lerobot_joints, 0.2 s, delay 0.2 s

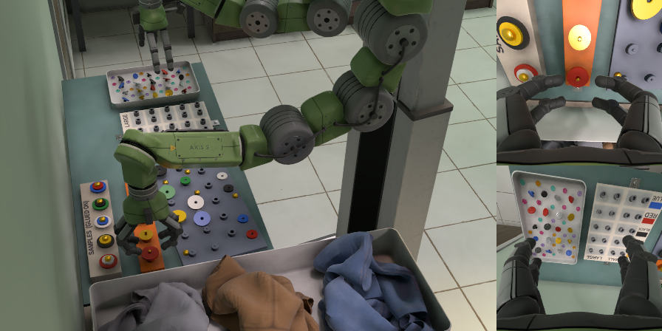R joints 35 -28 96 47 115 153 -10, 395 -418 164, 0 0 -100, 0 100 0, 126, tips 18 -74 147, 18 74 147, -18 74 147, -18 -74 147. L joints -6 14 46 42 40 -126 43, 591 161 53, 1 7 -100, -99 11 0, 41, tips 18 28 131, 18 -28 130, -18 -28 131, -18 28 130. Torso joints 713. Base. Camera 803 1208 1174, -30 -70 -65, -92 38 0
{"right_j1.pos": 35.2, "right_j2.pos": -28.0, "right_j3.pos": 95.8, "right_j4.pos": 47.1, "right_j5.pos": 115.3, "right_j6.pos": 153.4, "right_j7.pos": -9.9, "right_grip.pos": 100, "right_thumb_x.pos": 18.4, "right_thumb_y.pos": -73.9, "right_thumb_z.pos": 146.7, "right_index_x.pos": 18.4, "right_index_y.pos": 73.7, "right_index_z.pos": 146.7, "right_middle_x.pos": -18.4, "right_middle_y.pos": 73.7, "right_middle_z.pos": 146.7, "right_ring_x.pos": -18.4, "right_ring_y.pos": -73.7, "right_ring_z.pos": 146.7, "left_j1.pos": -6.2, "left_j2.pos": 13.6, "left_j3.pos": 45.7, "left_j4.pos": 42.1, "left_j5.pos": 40.1, "left_j6.pos": -125.9, "left_j7.pos": 43.2, "left_grip.pos": 32, "left_thumb_x.pos": 18.4, "left_thumb_y.pos": 28.3, "left_thumb_z.pos": 130.6, "left_index_x.pos": 18.4, "left_index_y.pos": -28.4, "left_index_z.pos": 130.4, "left_middle_x.pos": -18.4, "left_middle_y.pos": -28.0, "left_middle_z.pos": 130.7, "left_ring_x.pos": -18.4, "left_ring_y.pos": 27.7, "left_ring_z.pos": 130.1, "t1.pos": 713.4, "forward.pos": 0.0, "left.pos": 0.0, "turn_left.pos": 0.0}

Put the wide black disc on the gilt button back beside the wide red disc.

{"right_j1.pos": 35.2, "right_j2.pos": -28.0, "right_j3.pos": 95.8, "right_j4.pos": 47.1, "right_j5.pos": 115.3, "right_j6.pos": 153.4, "right_j7.pos": -9.8, "right_grip.pos": 100, "right_thumb_x.pos": 18.4, "right_thumb_y.pos": -73.8, "right_thumb_z.pos": 146.7, "right_index_x.pos": 18.4, "right_index_y.pos": 73.6, "right_index_z.pos": 146.7, "right_middle_x.pos": -18.4, "right_middle_y.pos": 73.6, "right_middle_z.pos": 146.7, "right_ring_x.pos": -18.4, "right_ring_y.pos": -73.6, "right_ring_z.pos": 146.7, "left_j1.pos": -15.1, "left_j2.pos": 8.0, "left_j3.pos": 52.4, "left_j4.pos": 41.6, "left_j5.pos": 42.8, "left_j6.pos": -128.0, "left_j7.pos": 56.5, "left_grip.pos": 33, "left_thumb_x.pos": 18.4, "left_thumb_y.pos": 28.1, "left_thumb_z.pos": 130.5, "left_index_x.pos": 18.4, "left_index_y.pos": -28.8, "left_index_z.pos": 130.4, "left_middle_x.pos": -18.4, "left_middle_y.pos": -27.6, "left_middle_z.pos": 130.7, "left_ring_x.pos": -18.4, "left_ring_y.pos": 27.4, "left_ring_z.pos": 130.2, "t1.pos": 713.4, "forward.pos": 0.1, "left.pos": 0.0, "turn_left.pos": 0.0}
